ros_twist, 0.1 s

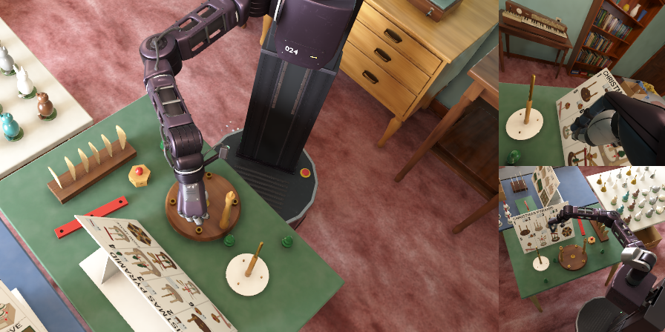R 625 -103 277, -11 18 -98, 94 33 -5, 0, tips 12 35 105, 20 42 106, 6 43 105, -8 34 55, -17 33 49. Base. Camera 1064 -9 1284, -51 -3 -86, -28 95 14

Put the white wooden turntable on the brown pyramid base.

twist: {linear: {x: 0.006, y: 0.039, z: -0.043}, angular: {x: 0.05, y: -0.04, z: -0.09}}
gripper: {position: 0.000}
thumb: {thumb_x: 0.000, thumb_y: 0.000, thumb_z: 0.000}
index: {index_x: 0.000, index_y: 0.000, index_z: 0.000}
middle: {middle_x: 0.000, middle_y: 0.000, middle_z: 0.000}
ring: {ring_x: 0.000, ring_y: 0.000, ring_z: 0.000}
little: {little_x: 0.000, little_y: 0.000, little_z: 0.000}
cmd_vel: {linear: {x: 0.000, y: 0.000}, angular: {z: 0.00}}
